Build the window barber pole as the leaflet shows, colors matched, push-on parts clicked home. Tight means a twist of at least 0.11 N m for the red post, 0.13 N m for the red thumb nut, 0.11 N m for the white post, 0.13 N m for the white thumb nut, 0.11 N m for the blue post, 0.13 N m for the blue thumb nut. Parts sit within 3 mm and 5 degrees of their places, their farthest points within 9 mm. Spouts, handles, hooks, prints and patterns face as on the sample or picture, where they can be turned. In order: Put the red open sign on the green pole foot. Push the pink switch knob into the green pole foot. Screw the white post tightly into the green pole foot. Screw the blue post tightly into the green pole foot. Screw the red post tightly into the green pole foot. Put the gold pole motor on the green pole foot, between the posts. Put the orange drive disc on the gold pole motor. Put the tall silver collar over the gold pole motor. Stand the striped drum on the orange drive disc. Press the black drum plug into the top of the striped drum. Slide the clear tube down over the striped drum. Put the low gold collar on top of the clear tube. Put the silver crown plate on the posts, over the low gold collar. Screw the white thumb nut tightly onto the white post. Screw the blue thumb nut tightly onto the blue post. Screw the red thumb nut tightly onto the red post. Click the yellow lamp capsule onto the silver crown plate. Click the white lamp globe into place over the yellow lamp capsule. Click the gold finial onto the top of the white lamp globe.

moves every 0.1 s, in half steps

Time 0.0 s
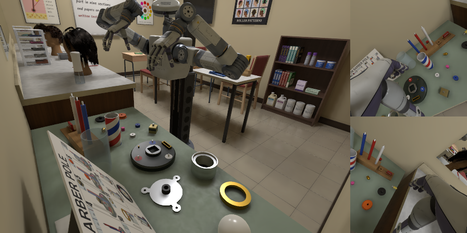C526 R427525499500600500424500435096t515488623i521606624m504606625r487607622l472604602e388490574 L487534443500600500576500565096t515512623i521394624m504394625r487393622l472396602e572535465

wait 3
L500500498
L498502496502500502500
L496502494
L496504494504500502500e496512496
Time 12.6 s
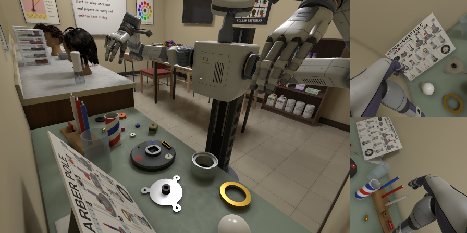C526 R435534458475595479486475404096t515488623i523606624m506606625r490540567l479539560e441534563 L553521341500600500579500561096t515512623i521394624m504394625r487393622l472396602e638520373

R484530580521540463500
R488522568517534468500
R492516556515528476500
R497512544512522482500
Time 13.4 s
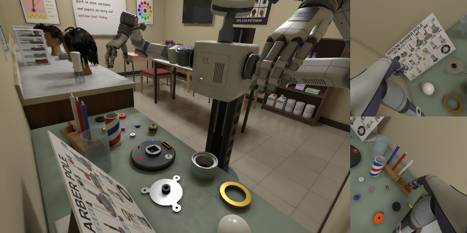C526 R433541478500600500451500413096t515488623i523606624m506606625r490540567l479539560e447531572 L553521341500600500579500561096t515512623i521394624m504394625r487393622l472396602e638520373

R500500500
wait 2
R486512490500502500500t500509501i500487501m500491500
R471528477498504498500t500512501i500485501m500488500
R451546463496508494500t500513501i501487500m500488500
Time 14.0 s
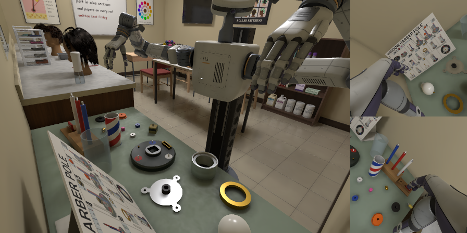C526 R430543476501600499450500413086t515495624i523594626m506599625r490540567l479539560e446532571 L553521341500600500579500561096t515512623i521394624m504394625r487393622l472396602e638520373

R437558454494510492500t500512500i501489500m500488500
R429564448494510492500t500513500i500488500m500488500
R427566448494510494500t500512500i500488500m500488500
R427566446492510494500t500512500i500488500m500488500
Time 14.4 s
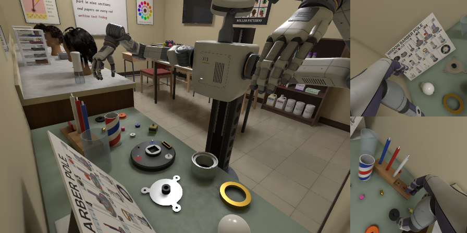C526 R417555466507600495444500417056t515511624i524580625m506584625r490540567l479539560e442536565 L553521341500600500579500561096t515512623i521394624m504394625r487393622l472396602e638520373

R427568446492510494500t500511500i500488500m500488500
R427568446492510494500t500509500i500488500m500488500
R427566448494510494500t500509500i500494500m500488500
R427566448494510492500t500509500i500496500m500495500
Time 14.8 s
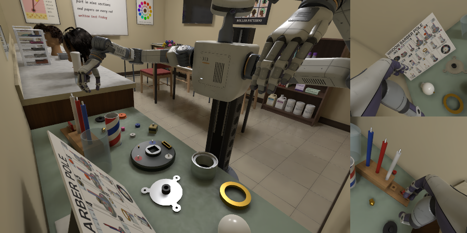C526 R403569455512599490439499421030t515523625i524566626m506569626r490540567l479539560e438543554 L553521341500600500579500561096t515512623i521394624m504394625r487393622l472396602e638520373

R427564446492510492500t500503500m500496500
R427568446492510494500t500504500e486530438
R429566448494510494500t501508498i499495499m500494498r500500499l500501499
R435562452494510494500t500501500i500499500m500499500
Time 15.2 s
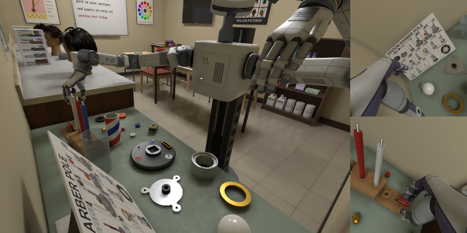C526 R388582444517597485434500425019t515529624i524564625m506564625r490540566l479539560e435550541 L553521341500600500579500561096t515512623i521394624m504394625r487393622l472396602e638519373

R445558458494510496500t499500500
R463548473496506498500t499498501l500500501
R482536488i500501500
R494520496
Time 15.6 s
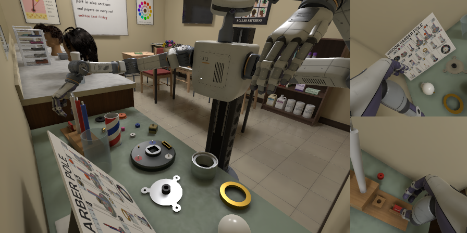C526 R380593438519597482431500428019t515530625i524564625m506564625r490540566l478539560e434555532 L553521341500600500579500561096t515512623i521394624m504394625r487393622l472396602e638519373

hold
R500498500
hold
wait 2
R500516500
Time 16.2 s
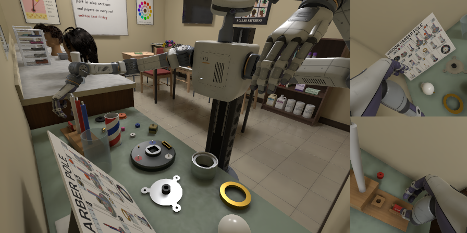C526 R380593438518597482431500428019t515530625i524564625m506564625r490540566l478539560e434555532 L553521341500600500579500561096t515512623i521394624m504394625r487393622l472396602e638520373

R500534500498502500500
R500546500
R498548500
R498542498
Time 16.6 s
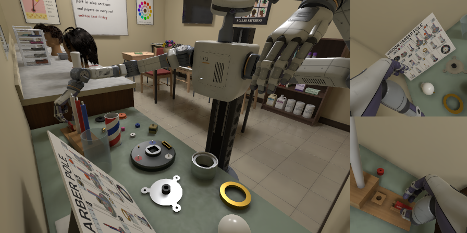C526 R380600438518596481430499429019t515530625i524564625m506564625r490540566l478539560e435558532 L553521341500600500579500561096t515512623i521394624m504394625r487393622l472396602e638520373

R500532500
R500516500
hold
R500502500
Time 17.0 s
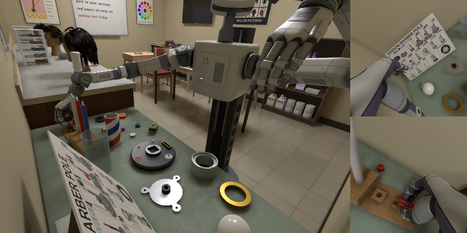C526 R380606438518596481430499429019t515530625i524564625m506564625r490540566l478539560e435560532 L553521341500600500579500561096t515512623i521394624m504394625r487393622l472396602e638519373

hold
hold
Rt500506500i500495500m500495500
hold
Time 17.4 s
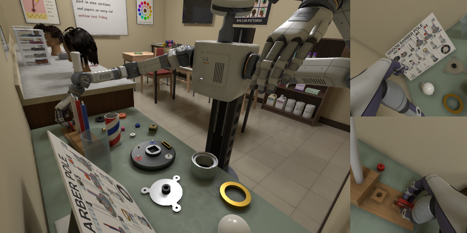C526 R380606438518596481430499429014t515532625i524562626m506562626r490540566l478539560e436560532 L553521341500600500579500561096t515512623i521394624m504394625r487393622l472396602e638520373

Rt500506500i500495500m500494500
Rt500506500i500495500m500494500
Rt500505500i500495500m500494500
Rt500501500i500494500m500497500
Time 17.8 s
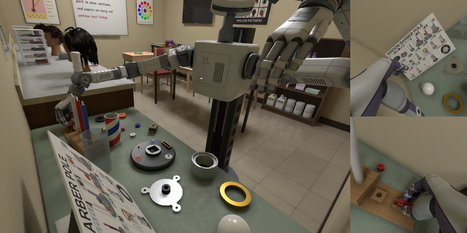C526 R380606438518596481430499429005t515536625i524557626m506557626r490540566l478539560e436560532 L553521341500600500579500561096t515512623i521394624m504394625r487393622l472396602e638519373

Rt501505498i500498499m500498498l501500499
Rt501510496i499498498m500497497r500500498l501500498
Rt501514495i499497498m500496497r500500497l501500497
Rt501512496m500495498r500500497
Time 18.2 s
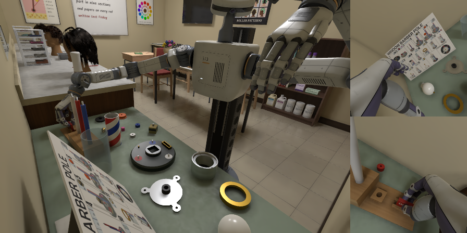C526 R380606438518596481430499429004t515538624i524557625m506557625r490540564l479539558e436560532 L553521341500600500579500561096t515512623i521394624m504394625r487393622l472396602e638520373

Rt501510497i499494498r500500497l501500497
Rr500500497
Rl500500498
Rr500500497l500500498
hold
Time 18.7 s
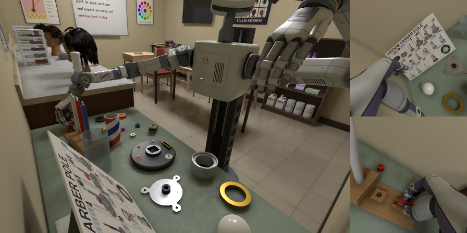C526 R380606438518596481430499429004t515538624i524557625m507557625r490540560l479540555e436560532 L553521341500600500579500561096t515512623i521394624m504394625r487393622l472396602e638520373

R500496500r500501497l500501498
R500480500
R504460500
R528450501r500501499l500501498
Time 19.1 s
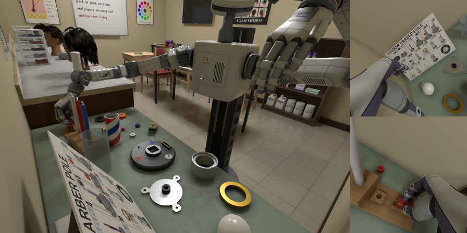C526 R380602438518596481430499429004t515538624i524557625m507557626r490540557l478541553e435559532 L553521341500600500579500561096t515512623i521394624m504394625r487393622l472396602e638519373

R556450502500502500500
R580454502e501474548
R596456503500502500500r499501499
R604454503
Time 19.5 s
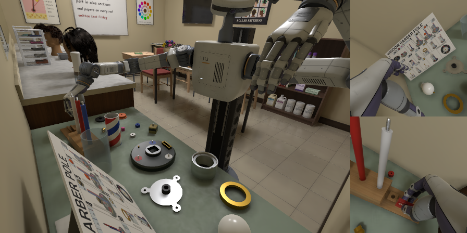C526 R392594438518597481429499429004t515538624i524557625m507557626r490541557l478541551e435554541 L553521341500600500579500561096t515512623i521394624m504394625r487393622l472396602e638520373

R606456503500502498500
R606454503
R604456501502502498500
R604454501502502500500
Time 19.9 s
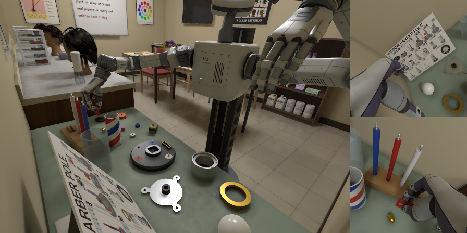C526 R416583439517597480428499431004t515538624i524556625m507557626r490542556l478541551e436551547 L553521341500600500579500561096t515512623i521394624m504394625r487393622l472396602e638520373

R606458501500504498500
R606464495
R606472489500502498500
R607486477500502500500
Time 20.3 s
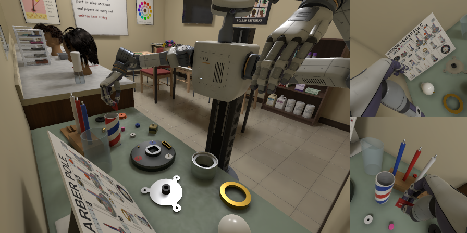C526 R438576438517596480426499432004t515538624i524556625m507557626r490542556l478541551e435551545 L553521341500600500579500561096t515512623i521394624m504394625r487393622l472396602e638520373

R607500467e490522430
R605516455502502498500e490528412
R597524449502502498500
R596532447
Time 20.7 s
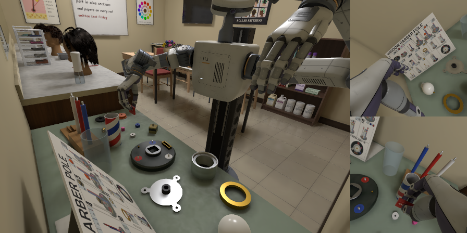C526 R459578430517596480425500434004t515538624i524556625m507557626r490542556l478541551e434556528 L553521341500600500579500561096t515512623i521394624m504394625r487393622l472396602e638520373

R594534447500502500500
R594536445
R592534445500504500500
R594534445e537532393
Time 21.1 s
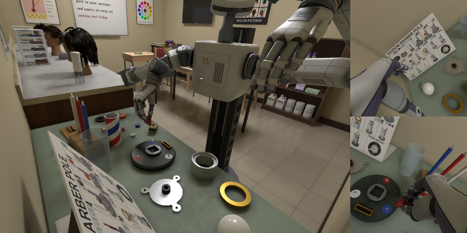C526 R478585418517596480424500435004t515538624i524556625m507557626r490542556l478541551e438565506 L553521341500600500579500561096t515512623i521394624m504394625r487393622l472396602e638520373

R592534447500502500500e543526399
R583536450500502500500e544526413
R569538458500502500500e544528431
R543538475e529524465
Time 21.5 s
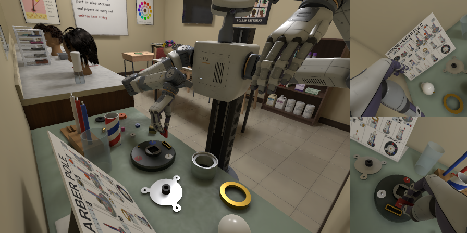C526 R495592408516597480423500436004t515538624i524556625m507557626r490542556l478541551e447570488 L553521341500600500579500561096t515512623i521394624m504394625r487393622l472396602e638520373

R518536491e514518492
R504522498
R500508500
hold
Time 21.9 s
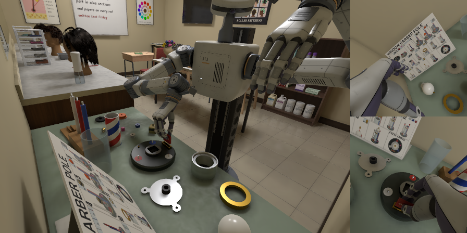C526 R497597407516597480423500437004t515538624i524556625m507557626r490542556l478541551e449573487 L553520341500600500579500561096t515512623i521394624m504394625r487393622l472396602e638520373

hold
hold
R498508500498502502500
R498516500
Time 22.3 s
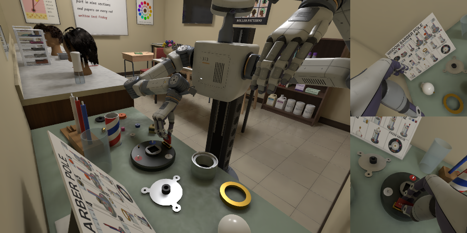C526 R497597407516596479423499437004t515538624i524556625m507557626r490542556l478541551e449573487 L553521341500600500579500561096t515512623i521394624m504394625r487393622l472396602e638520373

R500522500498502502500
R500520500
R500518500t502510497m499494497r500501500
R500516500
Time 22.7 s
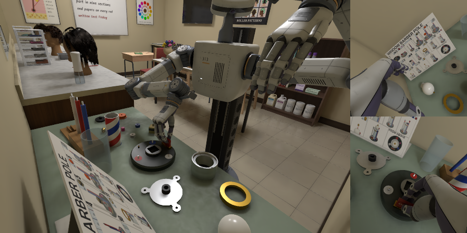C526 R497601407515596478422498438004t515538624i524556625m507557625r490542556l478541551e450575488 L553521341500600500579500561096t515512623i521394624m504394625r487393622l472396602e638520373

R500510500
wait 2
R500500500t502508498i499496499m500496499
Rt501503499i500499499m500499499
Rt500499500i500501500m500501500
